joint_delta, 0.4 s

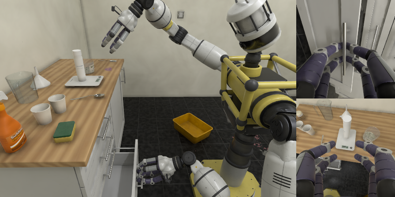R joints 120 21 -74 73 -100 87 -53, 920 -109 960, 65 18 -74, 28 -96 1, 73, tips 30 -49 235, 29 50 235, -29 48 235, -29 -48 235. L joints 7 26 -45 121 -39 -68 -115, 690 233 218, 92 12 -38, 38 5 92, 0, tips 29 6 232, 29 -12 237, -29 -10 235, -29 9 232. Torso joints 316. Camera 561 958 1188, 9 -87 -48, -99 -11 0

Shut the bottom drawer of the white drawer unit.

R499501501502500498500499t500500500i500500500m500500500r500500500 L579489520406550556502500t500477488i500544474m500541476r500464480
